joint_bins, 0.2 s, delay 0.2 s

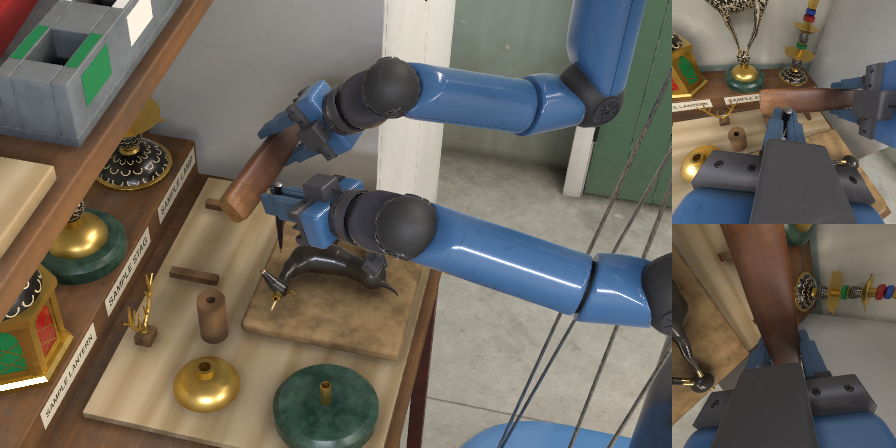R joints -4 -8 120 -33 -76 -49, 500 -304 205, 57 -49 -66, 52 -41 75, 42. L joints -32 6 94 37 -38 -39, 539 -164 223, 54 -77 -34, -82 -58 0, 9. Torso joints 830. Base. Camera 741 825 1118, -20 -70 -68, -96 27 1

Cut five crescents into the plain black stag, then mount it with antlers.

101 113 132 86 128 167 87 120 117 135 128 134 130 1 128 128 128 128
